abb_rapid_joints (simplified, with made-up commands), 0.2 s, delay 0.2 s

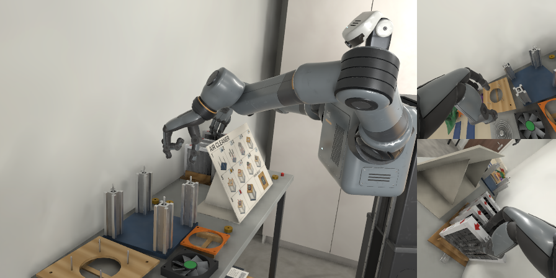R joints 32 74 2 27 95 -97 -117, 427 -719 175, 23 -11 -97, 42 91 0, 15, tips 17 28 124, 25 60 124, 6 60 125, -14 59 121. L joints 123 78 -113 128 77 -51 69, 560 119 354, 0 -1 -100, -98 20 0, 31, tips 17 -13 124, 26 -79 125, 6 -43 74, -13 -40 67. Torso joints 747. Base. Camera 502 1084 697, -1 -96 -29, -100 0 6
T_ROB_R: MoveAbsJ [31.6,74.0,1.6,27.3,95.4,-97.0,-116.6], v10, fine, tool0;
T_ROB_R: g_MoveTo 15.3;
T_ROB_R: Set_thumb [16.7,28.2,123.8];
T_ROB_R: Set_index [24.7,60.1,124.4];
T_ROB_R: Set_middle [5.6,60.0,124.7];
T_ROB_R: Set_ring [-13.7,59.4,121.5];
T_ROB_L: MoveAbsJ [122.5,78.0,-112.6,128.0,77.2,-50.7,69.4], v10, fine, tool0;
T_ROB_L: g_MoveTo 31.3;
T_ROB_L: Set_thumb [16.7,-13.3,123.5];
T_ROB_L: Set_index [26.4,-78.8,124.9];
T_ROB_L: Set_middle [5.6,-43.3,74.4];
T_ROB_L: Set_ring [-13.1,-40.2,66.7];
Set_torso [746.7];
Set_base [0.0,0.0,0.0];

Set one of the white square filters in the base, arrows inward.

T_ROB_R: MoveAbsJ [29.4,76.0,3.8,31.7,96.7,-98.5,-113.0], v100, fine, tool0;
T_ROB_R: g_MoveTo 0.3;
T_ROB_R: Set_thumb [18.4,41.4,120.7];
T_ROB_R: Set_index [24.7,55.1,122.8];
T_ROB_R: Set_middle [5.6,56.2,123.6];
T_ROB_R: Set_ring [-13.6,56.6,120.4];
T_ROB_L: MoveAbsJ [122.5,77.9,-112.7,127.9,77.2,-50.7,69.3], v10, fine, tool0;
T_ROB_L: Set_thumb [16.3,-13.4,123.5];
T_ROB_L: Set_index [26.4,-79.2,124.9];
T_ROB_L: Set_middle [5.6,-43.7,74.2];
T_ROB_L: Set_ring [-13.3,-40.2,66.8];
